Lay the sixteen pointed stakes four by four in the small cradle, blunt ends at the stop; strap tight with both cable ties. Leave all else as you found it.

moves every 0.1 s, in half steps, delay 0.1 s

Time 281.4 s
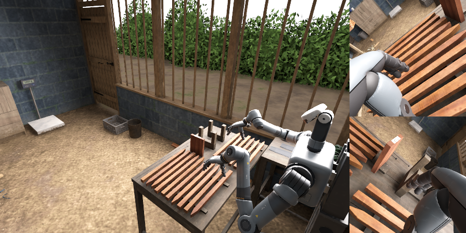C526 R619698570500600499423500563096t517487622i529606624m506607625r482607621e715697568 L565709487499600500578500437096t517513622i529394623m506393625r482393621e594724408

hold
R500496500 L500496500
R500484500e500484500 L500484500e500484500
R500470500e501468498 L500470500e501468498
R500456500e500458500 L500458500e500458500
R501448498e496454502 L501448498e496456507
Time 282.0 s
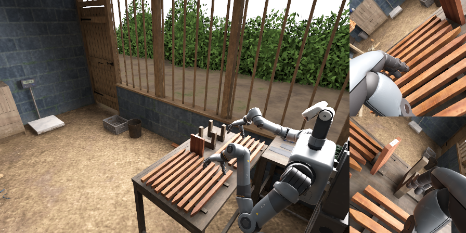C526 R618693570500600499423501563096t517487622i529606624m506607625r482607621e714693568 L565705488499600500578500437096t517513622i529394623m506393625r482393621e594720408

R500450500e496456502 L500450500e496456507
R500458500e500458500 L500458500e499458502
R500458500e500460500 L500458500e500458500
R501460498e500460500 L501458498e501458498
R501460498e500458500 L501460498e501460498
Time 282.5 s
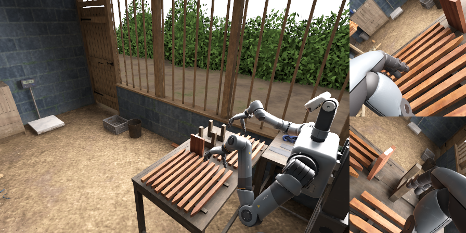C526 R618680570500600499423500563096t517487622i529606624m506607625r482607621e714681568 L565691488499600500578500437096t517513622i529394623m506393625r482393621e593708409

R500460500e502460501 L500462500e501460498
R500460500e500460500 L500460500e500460500
R500462500e501462498 L500462500e501460498
R500470500e505464496 L500470500e506462492
R500486500e507478497 L500486500e506476492
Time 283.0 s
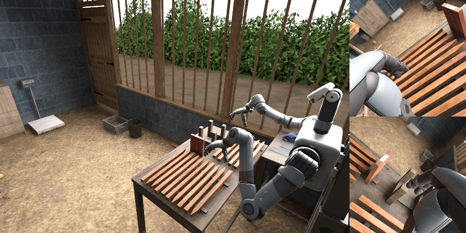C526 R619669570500600499423500563096t517487622i529606624m506607625r482607621e714670568 L565681487499600500578500437096t517513622i529394623m506393625r482393621e593697409

hold
R500500500
hold
hold
hold
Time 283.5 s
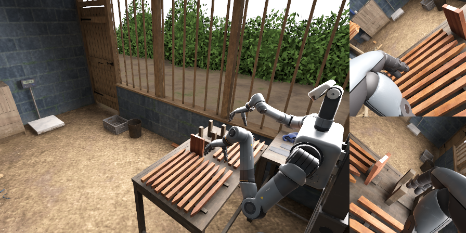C526 R618669570500600499423501563096t517487622i529606623m506607625r482607621e715667568 L565680488499600500578500437096t517513622i529394623m506393625r482393621e594694407

B500500502
B500500507
B500500515
B500500523
B500500530
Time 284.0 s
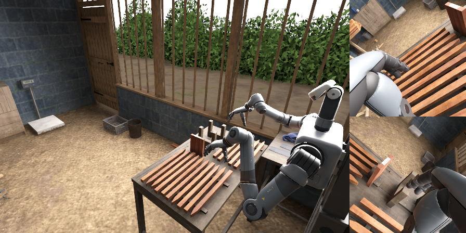C526 R615669568500600499421500561096t517487622i529606623m506607625r482607621e712667569 L564680484499600500580500440096t517513622i529394623m506393625r482393621e595694406

L499500497 B500500536
R498498499 B500500542
L499498497 B500500547
R498500499 B500500552
R499500497 B500500557
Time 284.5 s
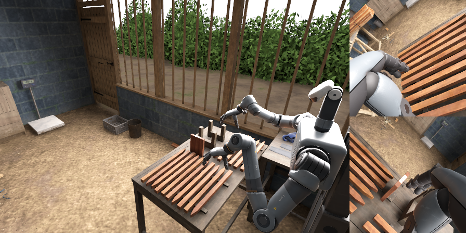C526 R597668556500600499412500548096t517487622i529606623m506607625r482607621e695667571 L559680465499600500588500453096t517513622i529394623m506393625r482393621e602694393

B500500562
L501500498 B500500567
B500500572
B500500576
R499500497 B500500578
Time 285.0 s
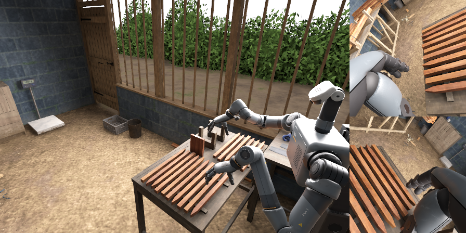C526 R573669530500600499403500525096t517487622i529606623m506607625r482607621e665667569 L559680432500600500597500476096t517513622i529394623m506393625r482393621e617694374

B500500580
B500500583
L501500498 B500500585
B500500585
B500500585
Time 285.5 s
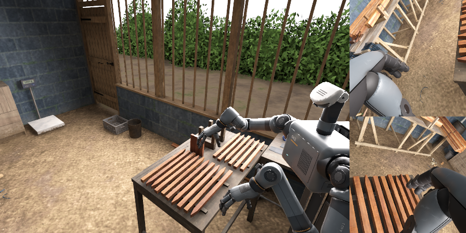C526 R553669491501600500400501495096t517487622i529606623m506607625r482607621e629667557 L570680394500600499600500506096t517513622i529394623m506393625r482393621e643694356

B500500585
B500500584
B500500583
B500500580
B500500578
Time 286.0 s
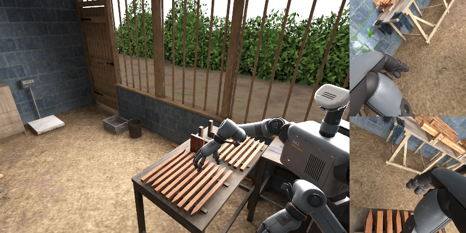C526 R546669447501600500407501464096t517487622i529606623m506607625r482607621e597667533 L592680360500600499593500537096t517513622i529394623m506393625r482393621e673694347

B500500575
B500500571
B500500567
L499498502 B500500562
B500500556
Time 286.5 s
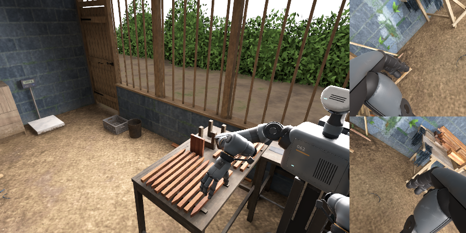C526 R552669409501600500420501440096t517487622i529606623m506607625r482607621e577667505 L619680337500600499579500561096t517513622i529394623m506393625r482393621e702694347

B500500551
R499500502 B500500546
L499500502 B500500540
R499498502 B500500534
B500500527
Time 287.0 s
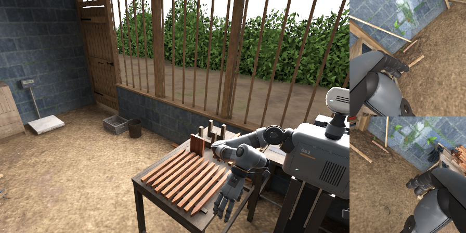C526 R561669386501600500432501427096t517487622i529606623m506607625r482607621e568667483 L640680327500600499567500574096t517513622i529394623m506393625r482393621e720694351

R499500502 B500500520
B500500513
R499500504 L497500501 B500500507
B502500502
L499500502 B508500500
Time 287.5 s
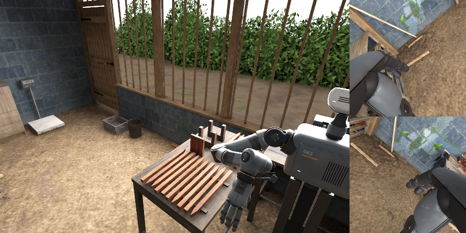C526 R564669379501600500436500423096t517487622i529606623m506607625r482607621e566667475 L646680325500600499563500578096t517513622i529394623m506393625r482393621e726694354

B517500499
B525500499
B533500499
L496502495 B540500500
B546500500
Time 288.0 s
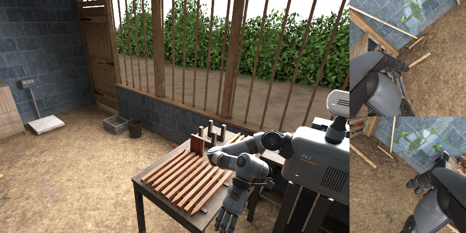C526 R556668369500600500436500423096t517487622i529606623m506607625r482607621e560667467 L638680315500600499563501578096t517513622i529394623m506393625r482393621e720694346

B552500500
B558500499
B562500499
B566500500
B568500500
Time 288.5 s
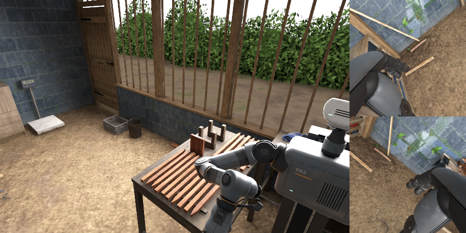C526 R537668346501600500436500423096t517487622i529606623m506607625r482607621e541667444 L619680291500600499563501578096t517513622i529394623m506393625r482393621e701694323

B570500500
B571500499
B571500499
B569500500
B566500500
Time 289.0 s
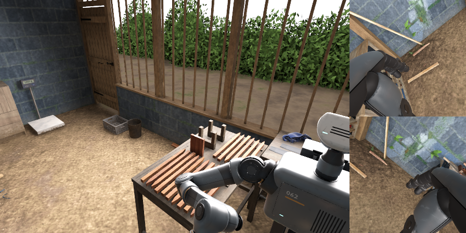C526 R512669316501600500436501423096t517487622i529606623m506607625r482607621e517667415 L594680262500600499563500578096t517513622i529394623m506393625r482393621e676694293

B562500500
B558500500
B552500500
B547500500
B541500499
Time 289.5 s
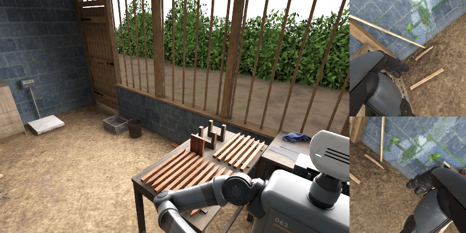C526 R491669291501600500436501423096t517487622i529606623m506607625r482607621e496667389 L573680237500600500563500578096t517513622i529394623m506393625r482393621e655694268

B534500499
B525500500
B517500500
R504496505 B509500500
B503500499
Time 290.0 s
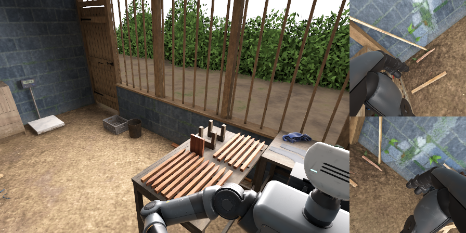C526 R482669280501600500436501423096t517487622i529606623m506607625r482607621e485667377 L564680225500600500563500577096t517513622i529394623m506393625r482393621e644694255

B504500494
B508500487
B513500479
B517499473
B521499467
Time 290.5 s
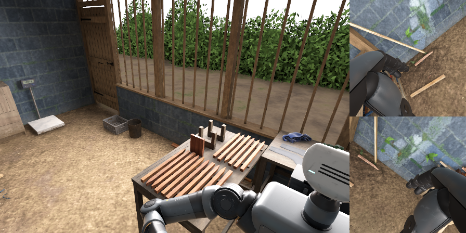C526 R477668282500600500433500426096t517487622i529606623m506607625r482607621e483667378 L556680224500600499567501575096t517513622i529394623m506393625r482393621e639694251

R498500503 L497500501 B525499461
B529499456
B533498450
B537498445
B540498441
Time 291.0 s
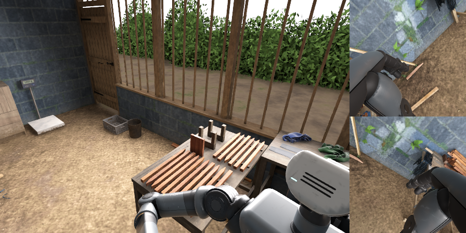C526 R457668294500600500421500438096t517487622i529606623m506607625r482607621e480667386 L525680223500600499578501562096t517513622i529394623m506393625r482393621e613694236

L496500502 B543497436
B545497431
R498500503 B547497428
B549496426
B552496421
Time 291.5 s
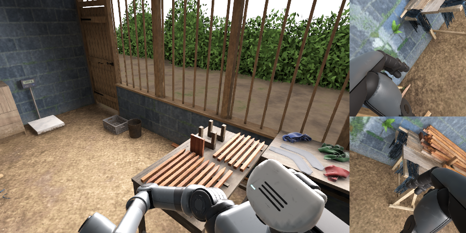C526 R430668317501600500408500461096t517487622i529606623m506607625r482607621e476667400 L478680231500600499592500540096t517513622i529394623m506393625r482393621e567694221

R499502502 B553496421
B554496420
B554496418
B555495417
B555495417
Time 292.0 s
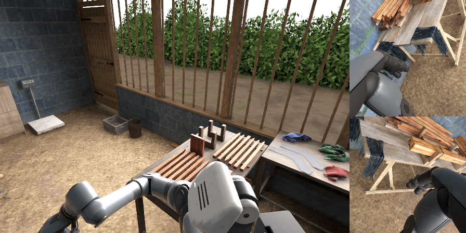C526 R407669353501600500400501491096t517487622i529606623m506607625r482607621e476667418 L426680257500600500599500510096t517513622i529394623m506393625r482393621e509694220

B555495417
B554495420
B553495421
B551496424
B549496428
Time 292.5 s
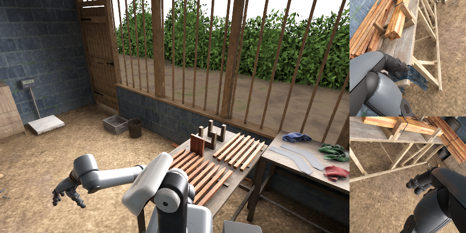C526 R396669396501600500403501523096t517487622i529606623m506607625r482607621e483667435 L384680298500600500598500478096t517513622i529394623m506393625r482393621e450694237

B548496429
B546496431
B543496436
B539497442
B536497448
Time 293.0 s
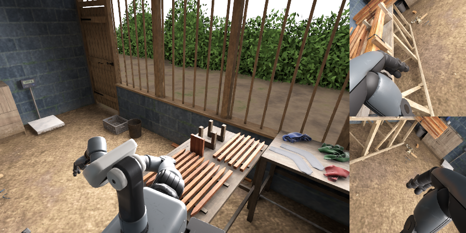C526 R398669433500600499412501548096t517487622i529606623m506607625r482607621e492667447 L360680342500600500588500453096t517513622i529394623m506393625r482393621e407694266

B533498454
R502498497 L502498497 B530498459
B525498465
B521498470
R501498498 B517499478
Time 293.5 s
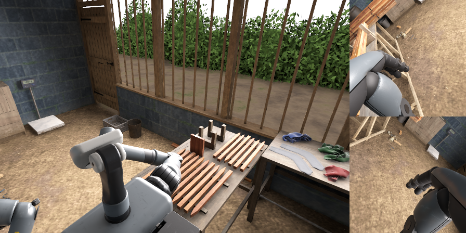C526 R404669456500600499422501563096t517487622i529606623m506607625r482607621e500667454 L351680374500600500578500438096t517513622i529394623m506393625r482393621e382694292

L503498495 B514499484
R499498494 B509499489
R498498496 L498500496 B504499494
B503499498
B507499498
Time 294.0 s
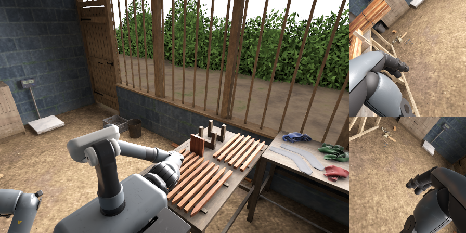C526 R406669463500600499425501566096t517487622i529606623m506607625r482607621e502667457 L349680382499600500576500435096t517513622i529394623m506393625r482393621e375694301

B515499498
B523499501
L496504507 B531499506
B538500510
B545500511
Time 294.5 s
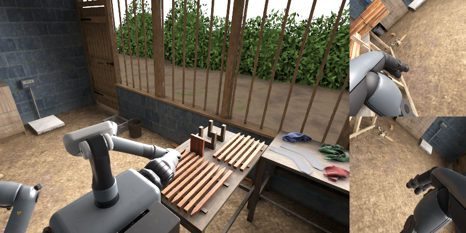C526 R400668472500600499427500568096t517487622i529606623m506607625r482607621e497667463 L342680393499600500574501433096t517513622i529394623m506393625r482393621e367694310

B551501511
B556501510
B561502509
B565502507
B568502506
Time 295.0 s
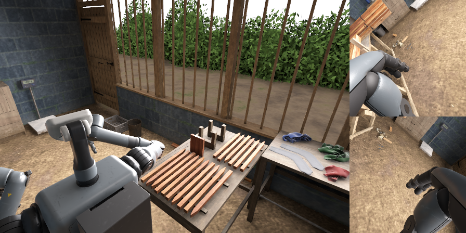C526 R377668491500600499426500567096t517487622i529606623m506607625r482607621e475667482 L319680411499600500575501434096t517513622i529394623m506393625r482393621e347694328

B569502504
B570502503
B570502502
B571502500
B569502499
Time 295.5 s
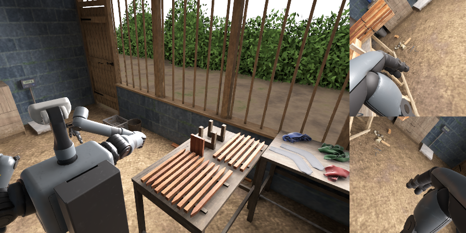C526 R347668516500600499425500566096t517487622i529606623m506607625r482607621e445667508 L290680436499600500576500434096t517513622i529394623m506393625r482393621e319694352

B565501497
B561501497
B558501497
B552501498
B546501497
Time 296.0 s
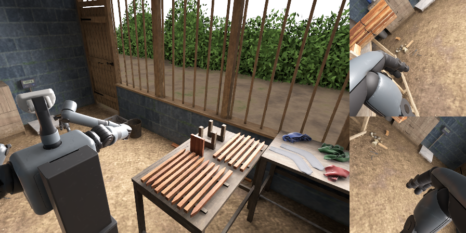C526 R320669539500600499425501566096t517487622i529606623m506607625r482607621e418667531 L264680458499600500576500435096t517513622i529394623m506393625r482393621e292694375

B540501497
B533501498
B525501498
B517501498
B510501498
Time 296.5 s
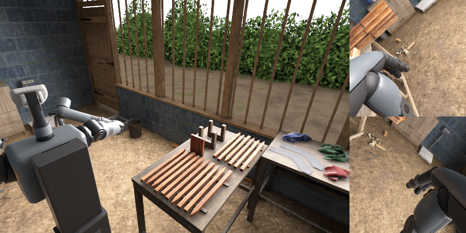C526 R306669551500600499425501566096t517487622i529606623m506607625r482607621e403667545 L249680471500600500576500434096t517513622i529394623m506393625r482393621e277694389

B504501498
B503501497
B505501495
B509501491
B513501486
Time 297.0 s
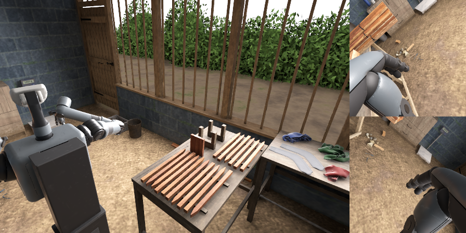C526 R307668554500600500426500567096t517487622i529606623m506607625r482607621e402667547 L249680474499600500575501433096t517513622i529394623m506393625r482393621e274694393

B517501481
B520500476
R502500501 L501500503 B523500470
B526500466
B530499462
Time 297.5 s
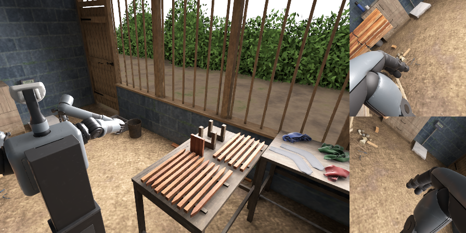C526 R307668565500600500431500572096t517487622i529606623m506607625r482607621e402667551 L244680489499600500570500429096t517513622i529394623m506393625r482393621e265694405

B533499457
R499502504 B536498454
L501500503 B539498452
B542498450
R502500501 B545497448
